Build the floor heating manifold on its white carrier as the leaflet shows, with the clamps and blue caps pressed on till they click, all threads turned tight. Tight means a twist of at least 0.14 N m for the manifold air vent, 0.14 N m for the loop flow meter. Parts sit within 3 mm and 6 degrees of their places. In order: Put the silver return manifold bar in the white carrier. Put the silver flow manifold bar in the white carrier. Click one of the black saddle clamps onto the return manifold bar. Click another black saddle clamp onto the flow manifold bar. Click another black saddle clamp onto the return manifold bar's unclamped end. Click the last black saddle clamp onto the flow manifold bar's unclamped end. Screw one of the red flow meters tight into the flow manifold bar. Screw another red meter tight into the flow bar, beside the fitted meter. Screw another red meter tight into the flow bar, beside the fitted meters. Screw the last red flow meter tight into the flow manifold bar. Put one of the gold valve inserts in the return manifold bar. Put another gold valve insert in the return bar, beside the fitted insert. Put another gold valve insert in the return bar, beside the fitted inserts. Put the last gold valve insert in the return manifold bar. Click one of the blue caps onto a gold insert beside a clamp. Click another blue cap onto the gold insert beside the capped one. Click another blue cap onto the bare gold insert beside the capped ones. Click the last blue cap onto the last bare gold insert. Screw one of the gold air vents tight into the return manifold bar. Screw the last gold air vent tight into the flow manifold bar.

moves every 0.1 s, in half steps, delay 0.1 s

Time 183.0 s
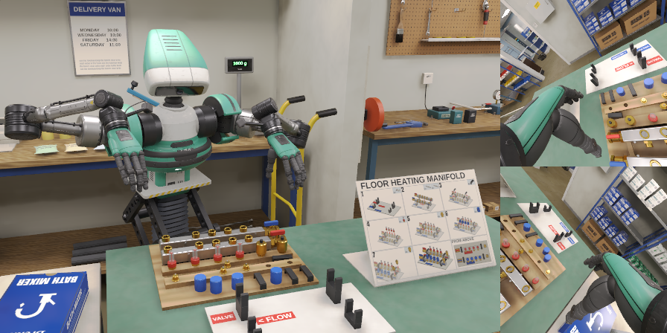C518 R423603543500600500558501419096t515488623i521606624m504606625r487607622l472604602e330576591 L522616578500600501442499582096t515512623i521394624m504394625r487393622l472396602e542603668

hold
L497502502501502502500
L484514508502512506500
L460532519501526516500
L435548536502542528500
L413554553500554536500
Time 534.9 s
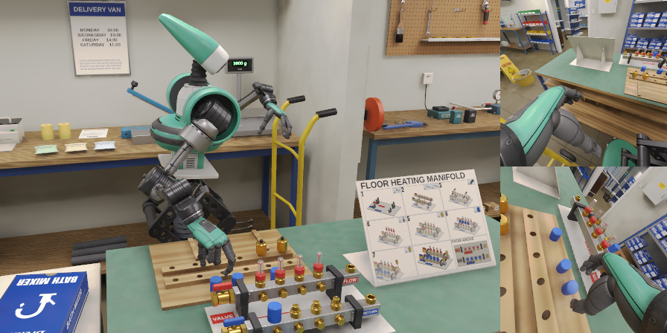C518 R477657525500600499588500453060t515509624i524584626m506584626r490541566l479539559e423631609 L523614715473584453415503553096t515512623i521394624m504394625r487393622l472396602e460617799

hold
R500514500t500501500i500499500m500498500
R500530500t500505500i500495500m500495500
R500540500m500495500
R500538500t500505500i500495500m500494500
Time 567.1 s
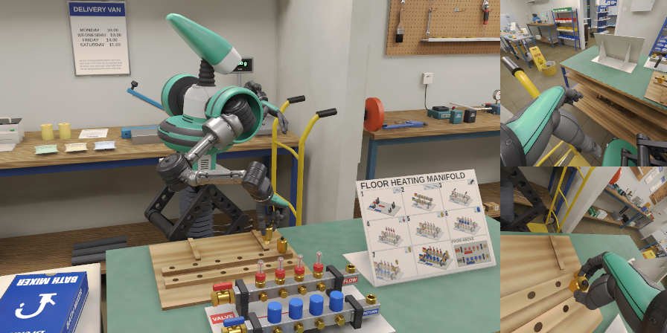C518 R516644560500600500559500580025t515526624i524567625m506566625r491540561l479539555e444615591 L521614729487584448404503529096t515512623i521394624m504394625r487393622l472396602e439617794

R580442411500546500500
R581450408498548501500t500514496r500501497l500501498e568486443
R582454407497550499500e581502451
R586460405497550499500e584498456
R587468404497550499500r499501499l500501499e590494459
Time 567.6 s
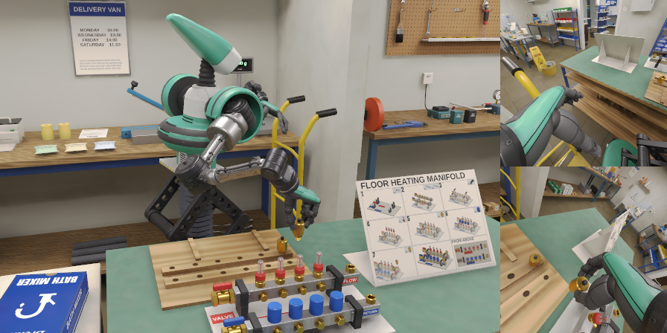C518 R538632537500600500587500549025t515526624i524567625m506566625r491541557l479540552e463612577 L521614729487584448404503529096t515512623i521394624m504394625r487393622l472396602e439617794

R588474401497550499500e589486465
R588484401497552499500e595486470
R588492401497552499500m500491497r500501499l500501499e592476475
R586506402497552499500
R581526405496550501500
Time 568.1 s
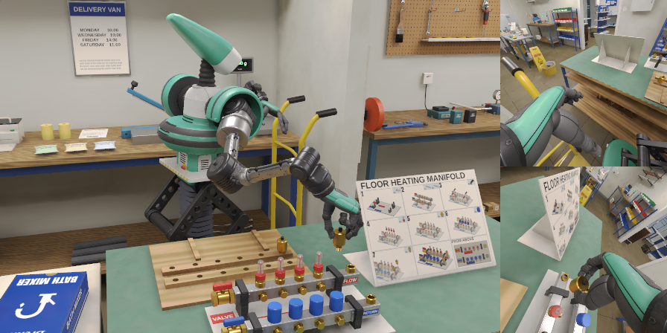C518 R560628511500600501600500505025t515526624i524566625m507566625r490542556l478542551e488605569 L522614729487584448404503529096t515512623i521394624m504394625r487393622l472396602e439617794

R574546412496546501500
R557562434496534501500
R536570457496522501500
R516560477496512501500
R505544489
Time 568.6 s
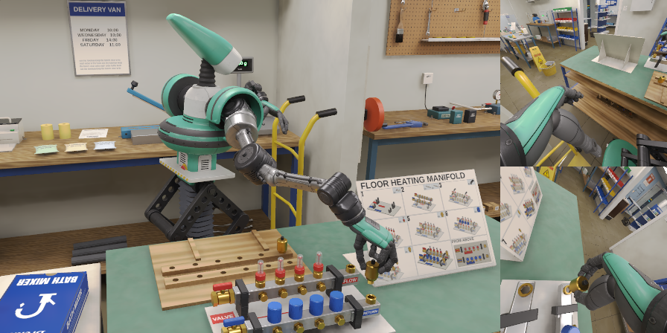C518 R574643497500600501598501479025t515526624i524566625m507566625r490542556l478542551e504600568 L522614729487584448404503529096t515512623i521394624m504394625r487393622l472396602e439617794

R501524497
R499510498
hold
hold
hold
R497506499496500498500t502519494i499491498m499489495r500501500
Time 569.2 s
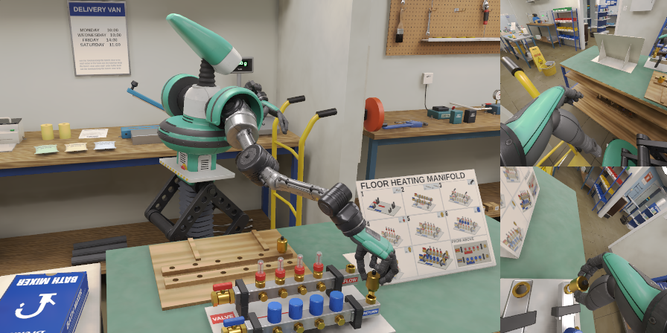C518 R574646496500600499598500478025t515526624i524566625m507566625r490542556l478542551e505601569 L522614729487584448404503529096t515512623i521394624m504394625r487393622l472396602e439617794

R496514501t502521494m499488495
R496518501
R497516499499502498500
R500510500499508498500
R500504500500518500500
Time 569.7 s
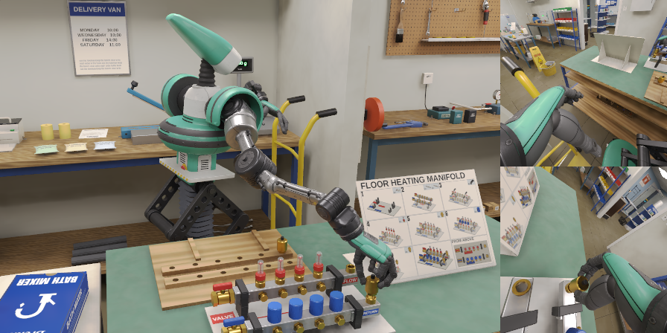C518 R573650496501600498597498478024t515527624i524566625m506565625r490543556l478542551e503604569 L521614729487584448404503529096t515512623i521394624m504394625r487393622l472396602e439617794

R497502499500538500500
R497502499500558500500
R497502499500578500500
R498502501500592500500i498490497
R498502501500598500500
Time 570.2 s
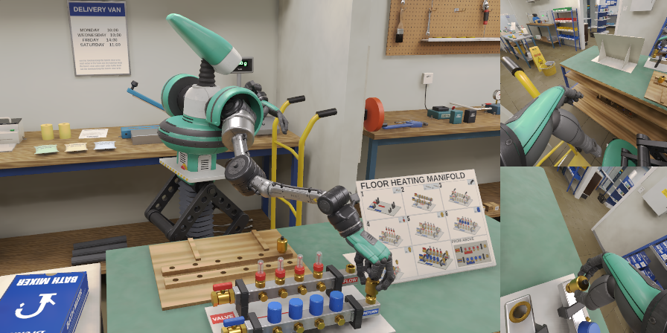C518 R573650496500600497576498435024t515527624i524566625m506565625r490543556l478542551e494611571 L521614729487584448404503529096t515512623i521394624m504394625r487393622l472396602e439617794

R500502500500600500500
R500502500502602499500e545488499
R500502500502600499500
R499502498501600502500
R499502498501598502500
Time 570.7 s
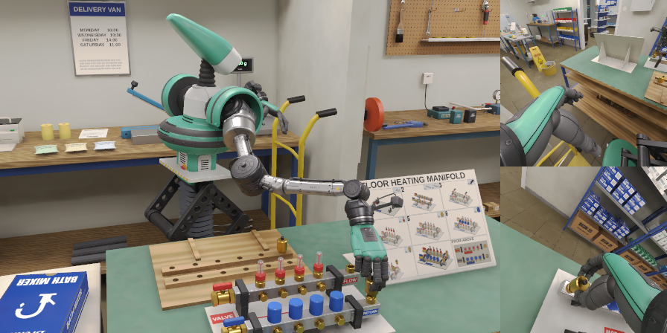C518 R573650496500600498497498400024t515527624i524566625m506565625r490543556l478542551e506608572 L521614729487584448404503529096t515512623i521394624m504394625r487393622l472396602e439617794

R497502499501580502500
R497500499500558500500
R497500499500532500500
hold
hold
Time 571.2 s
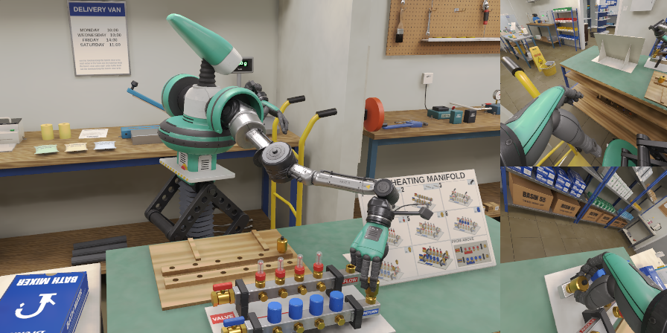C518 R573650496499600499446498416024t515526624i524566625m506565625r490543556l478542551e522600575 L522614729487584448404503529096t515512623i521394624m504394625r487393622l472396602e439617794

hold
R499502498502498499500t501511498i499495499m500494498
R501506497502492499500t499500500i500499500m500500501
R502506499502472499500t500499500i500501500m500501500
R502506499502450499500t500499500i500502500m500502500e431536483
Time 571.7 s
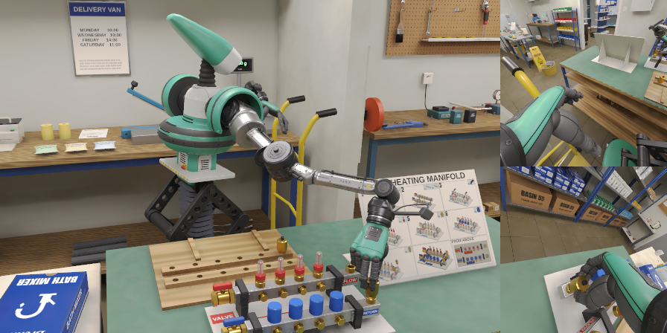C518 R573650496500600499449499414026t515524625i524566625m506565626r490543556l478542551e519602574 L521614730487584448404503529096t515512623i521394624m504394625r487393622l472396602e439617794

R502504499502424499500t500499500i500502500m500502500
R500500500500406500500t500498500i500503500m500503500
R498496501499396498500t500494500i500506500m500508500r500499502l501498502
R498496501499394498500t500495500r500498506l500499503e423520496
R500496500499394498500t500497500i500504500r500499505l501498506
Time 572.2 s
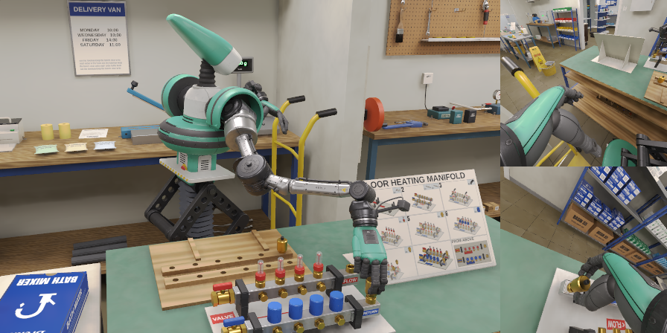C518 R573651496499600500512500401034t515522625i524571625m506570625r490542557l478541551e502610571 L522614729487584448404503529096t515512623i521394624m504394625r487393622l472396602e439618794

R500498500501394497500r500499503l500500504
R500498500501396497500r500500502l500500502
R500496500499400498500r500500502l500500502
R502494499498418497500r500500502
R503496501501440497500r500500502
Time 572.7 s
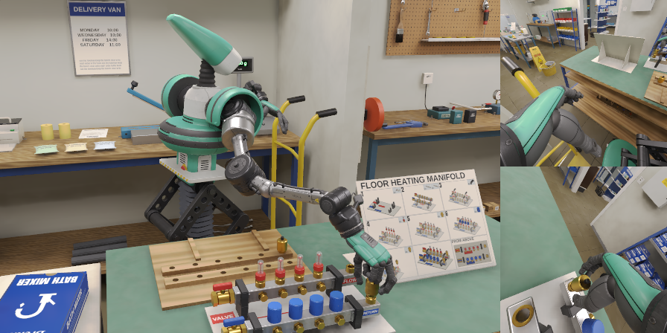C518 R573651496499600499590501457041t515518625i524575625m506575625r490541563l478540557e500607570 L521614729487584448404503529096t515512623i521394624m504394625r487393622l472396602e439618794

R500498500501466497500r500500502l500500501
R500498500499484498500
hold
Rr500499501l501499501
hold
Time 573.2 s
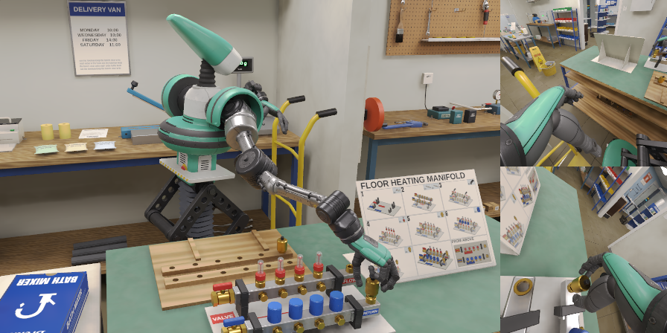C518 R573651496500600499598499478041t515518625i524575625m506575625r490541565l478540559e504603569 L521614729487584448404503529096t515512623i521394624m504394625r487393622l472396602e439618794

hold
R501500502501502502500t500506500i500495500m501495500
hold
R500498500500502500500t500506500m500495500
R500498500500504500500t500505500i500495500m500495500
R500500500500504500500t500505500m500495500
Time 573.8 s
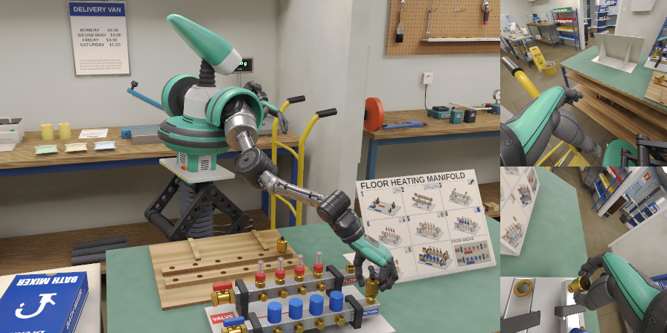C518 R573651496500600499597500476030t515525625i524570625m506570625r490540566l479539560e504604569 L522614729487584448404503529096t515512623i521394624m504394625r487393622l472396602e439618794

R500500500500504500500t500502500i500496500m500498500
R500500500500510500500t500503499i499500500
R499500498500520500500t502515496i499494498m499493497r500500499l500500499
R499500498500538500500t503528491i498488497m499487495r500500497l500500497
R500500500500558500500t504535486i498484495m499483493l501500497
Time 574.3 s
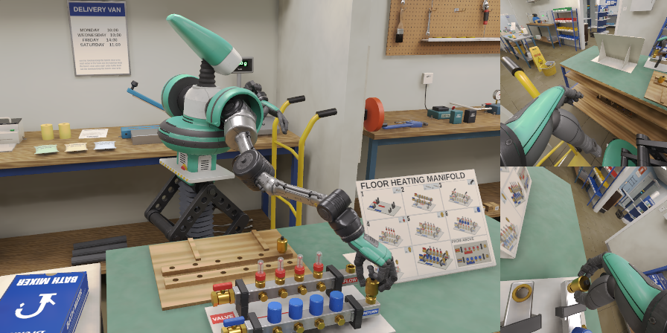C518 R573651496500600499594500465025t515527624i524567625m506568625r490540565l479539559e499607570 L522614729487584448404503529096t515512623i521394624m504394625r487393622l472396602e439618794

R500500500500576500500t504533486i498484495r500500497
R500500500500590500500t504533486i498483494m500483493r500500497l501501497
R502500499499596498500
R502500499499598498500r500500497l500500498
R502500499500598500500r500500497l500500498e545484499
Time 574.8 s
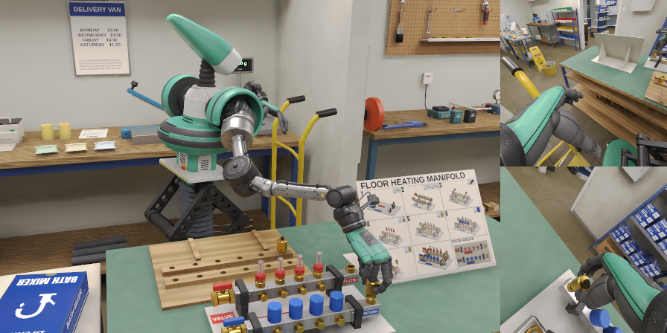C518 R573651496500600499546499411023t514528624i525566625m506567625r490540561l479540555e496610571 L521614729487584448404503529096t515512623i521394624m504394625r487393622l472396602e439618794

R501500497501598502500
R501500497501598502500
R499500498500594500500t506533487r500501498l500501498
R499500498500578500500
R499498498501558502500
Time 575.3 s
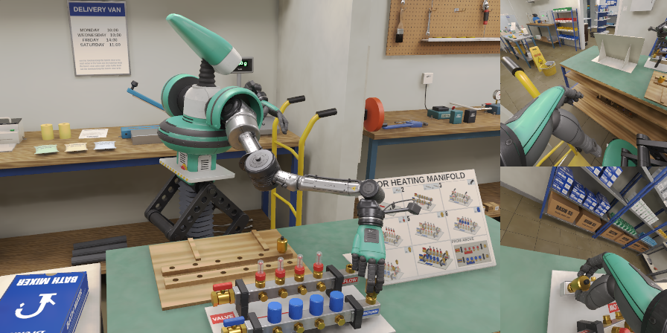C518 R574651496500600499464499407023t514528624i525566625m506567625r491540557l479540552e516603573 L522614730487584448404503529096t515512623i521394624m504394625r487393622l472396602e439617794

R496498498501532502500r499501499l500501499
R496498498500512500500
hold
Rt506534486r500502500
Rt504526491i497488496m499488495r500501500
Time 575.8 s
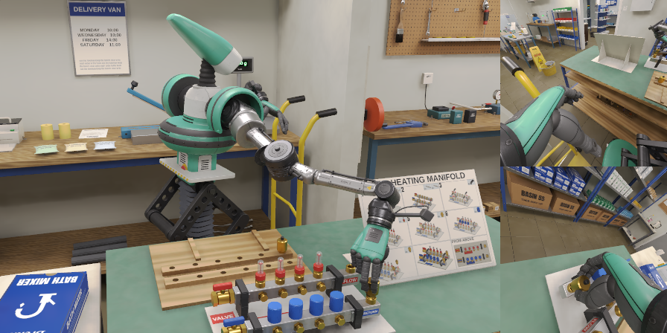C518 R574651496500600499446499416023t514528624i525566625m506566625r490541556l478541551e522599575 L522614729487584448404503529096t515512623i521394624m504394625r487393622l472396602e439617794

Rt501509498i499496499m500496499
R499498498500492500500t500499500i500501500m500501500r500499500
R500498500501472502500t500499500m501502500
R500500500503450501500t500499500i500502500m500502500
R498500501502426499500t499499500i500502500m500502500e409540482
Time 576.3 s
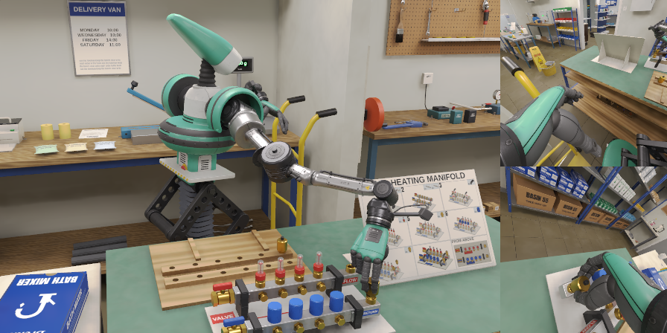C518 R574651496499600500458499409028t515525625i525567625m506568625r490541556l478541551e515603573 L522614729487584448404503529096t515512623i521394624m504394625r487393622l472396602e439617794

R498500501499408498500t500494500i500506500m500505500r500499501l500499501
R498498501499398498500t500493499i500507500m500507499r500499502l500499503
R498498501502396499500t501495500i499505500m500505500r500499506l500498506
R498500501502394499500m500502500l501499505
R500500500502396499500
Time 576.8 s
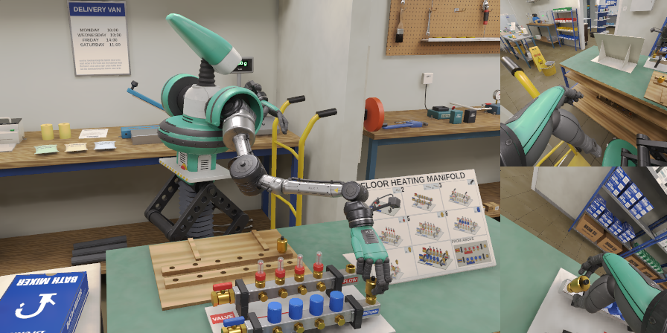C518 R573651496499600500540500408042t515518624i524574625m506575625r490540560l478540555e496610571 L521614729487584448404503529096t515512623i521394624m504394625r487393622l472396602e439617794

R500500500501400497500r500500502l500500502
R501500502501404497500r500500502l500500502
R501500502501418497500r500500502
R503498501501438497500r500500502l500500502
R501498502501462497500r500500502
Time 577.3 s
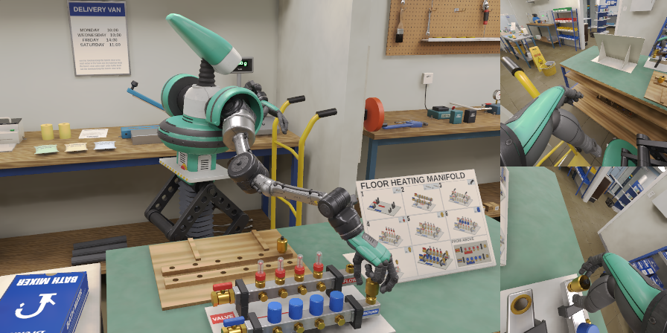C518 R573651496499600499594500466042t515518625i524575625m506575625r490540564l478539558e502605569 L521614729487584448404503529096t515512623i521394624m504394625r487393622l472396602e439617794

R501500502500482500500
Rl501500500
hold
hold
R500498500500502500500t500502500i500499500m500499500
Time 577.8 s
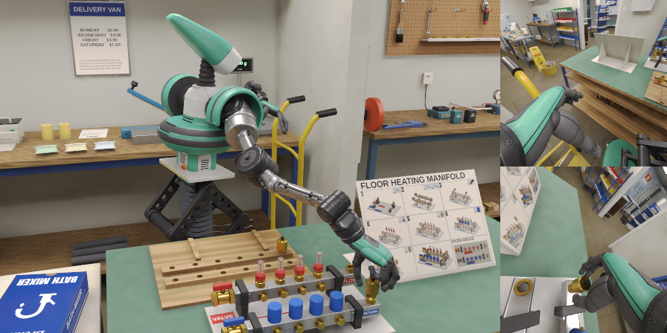C518 R573651496500600499598500478042t515518625i524575625m506575625r490540566l479539559e505602569 L521614729487584448404503529096t515512623i521394624m504394625r487393622l472396602e439617794

R499498498499504498500t500506500i500496500m500495500
hold
R498500501500504500500t500505500i500496500m500495500
Rt500505500i500496500m500495500
R500500500500504500500t500505500i500496500m500495500
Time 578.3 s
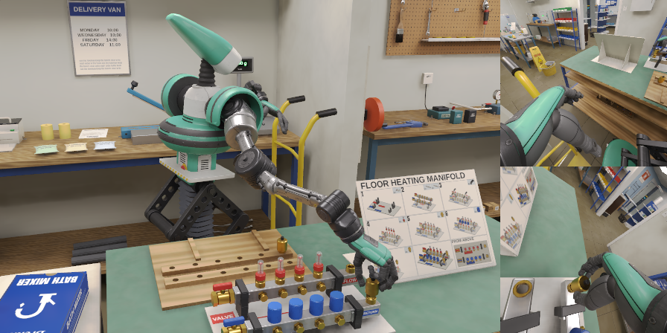C518 R573651496500600499597500475029t515525625i524569625m506569625r490540566l479539559e503604569 L521614729487584448404503529096t515512623i521394624m504394625r487393622l472396602e439617794

R499500498500510500500t500505500i500496500m501500500
R500500500500520500500t500500499i500496500m500501499
R500500500500538500500t500507498i499498500m500496499
R500500500500558500500t502519495i498493498m499489497r500501498l500500498e455520501
R499500498500576500500t503528490i498489496m499486495r500500497
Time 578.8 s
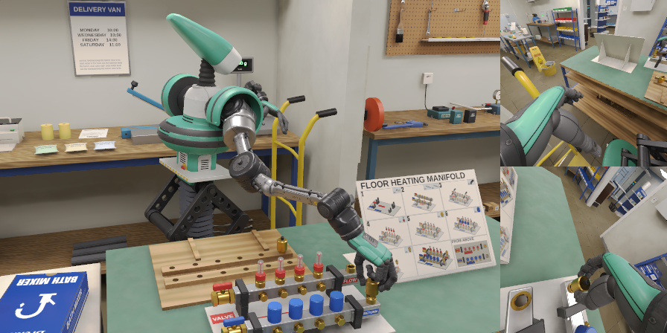C518 R573651496500600499587500451025t515527624i524567625m506568625r490540565l479539559e497608570 L522614729487584448404503529096t515512623i521394624m504394625r487393622l472396602e439617794

R499500498500590500500t503530489i498487495m499486494l501500497
R500500500501596497500t503532488i498485495m500484494r500500497
R501500497501598497500t503532487i498484495m500483494r500500497l501500498
R501500497500598500500m500483493r500500497l500500498
R501500497500598500500r500500497l500500498
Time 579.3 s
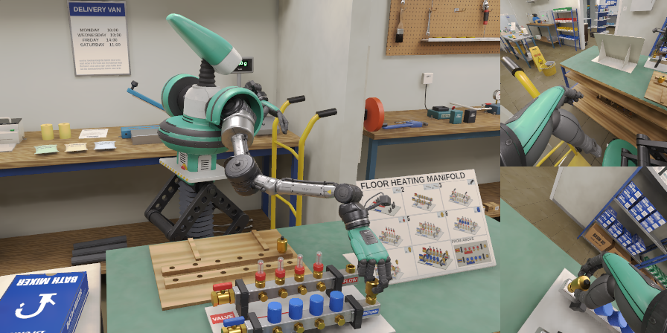C518 R574651496500600499522499402023t516528624i524566625m507567625r490540561l479539555e498609570 L521614729487584448404503529096t515512623i521394624m504394625r487393622l472396602e439617794

R499500498500598500500
R499502498501594502500r500501497l500501498
R498500497501578502500
R498500497500558500500
R496498498500532500500t503533486r499501499l500501498
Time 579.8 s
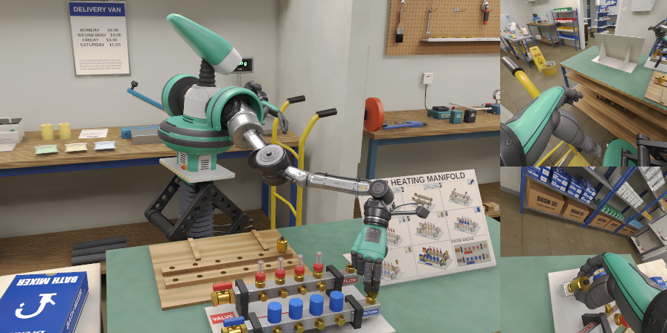C518 R574651496500600499451500413023t515528624i524566625m507567625r491541557l479540553e520600574 L522614730487584448404503529096t515512623i521394624m504394625r487393622l472396602e439617794

hold
hold
Rr500501499
Rt502526491i498489497m499488495
Rt501509498i499496499m500496499
R497498499500492500500t500499500i500501500m500501500r500499501
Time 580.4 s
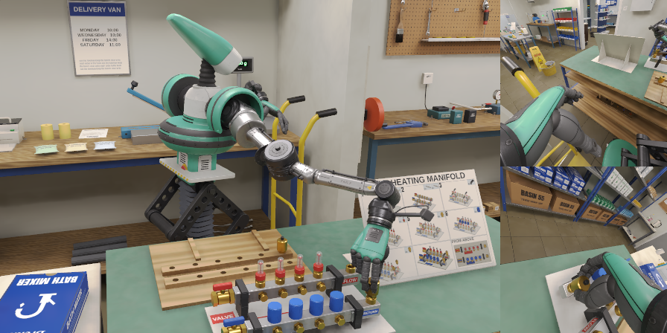C518 R574651496500600499446500416024t515527624i524566625m507567625r490542556l478541551e522599575 L522614729487584448404502529096t515512623i521394624m504394625r487393622l472396602e439617794

R497500499500472500500t500499500i500501500e456518484
R498500501500450500500t500499500i500502500m500502500
R498500501500424500500t499499500i500502500m500503500
R500500500500404500500t499495499i500506500m500506500r500500501l500499501
R500498500500396500500t499493499i500508500m500506500r500499504l500499503
